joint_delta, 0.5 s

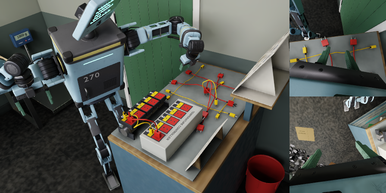R joints 137 78 -80 125 -63 115 -126, 321 -367 311, 0 0 -100, 0 100 0, 110. L joints 131 94 -113 116 99 -116 23, 249 498 126, -50 2 -87, 3 100 0, 48. Torso joints 451. Base. Camera 1303 -342 936, -71 36 -60, 52 85 -11

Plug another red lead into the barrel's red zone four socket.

R498500499500499499500500 L246532690424498494446500 B500500500
